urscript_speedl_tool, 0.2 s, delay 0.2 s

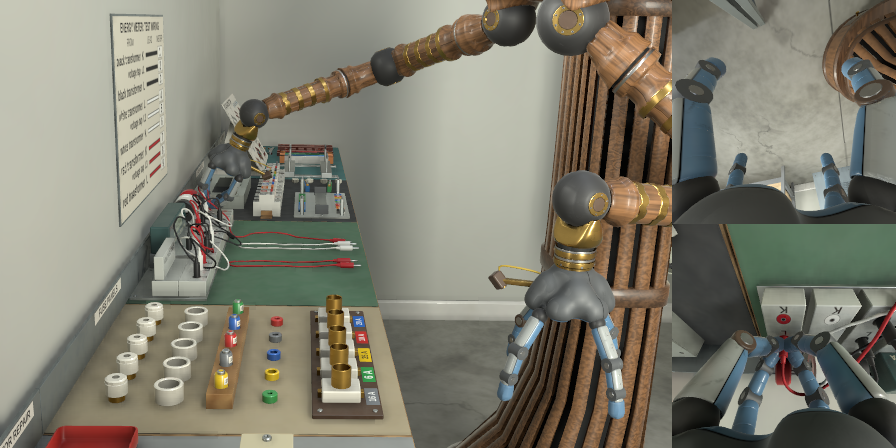R -341 511 2157, -44 90 1, -61 -29 -73, 6, tips 0 -11 175, 10 0 174, 2 15 177, -16 -3 177. L 363 525 1113, 0 100 0, -47 0 88, 195, tips 0 110 179, 110 0 179, 0 -110 179, -110 0 179. Base. Camera 576, 1 25 97, 100 -3 0

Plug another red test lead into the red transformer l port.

speedl(in_tool([-0.002, 0.001, -0.015, 0.00, 0.00, 0.00]), a=5) # right
rq_move(201) # right
set_thumb([0.000, -0.034, 0.006]) # right
set_index([0.046, 0.000, 0.009]) # right
set_middle([-0.006, 0.043, 0.011]) # right
set_ring([-0.043, 0.006, 0.006]) # right
speedl(in_tool([0.000, 0.002, -0.001, 0.00, 0.00, 0.00]), a=5) # left
rq_move(0) # left
set_thumb([0.000, 0.000, 0.000]) # left
set_index([0.000, 0.000, 0.000]) # left
set_middle([0.000, 0.000, 0.000]) # left
set_ring([0.000, 0.000, 0.000]) # left
set_base([0.000, 0.000, 0.00])
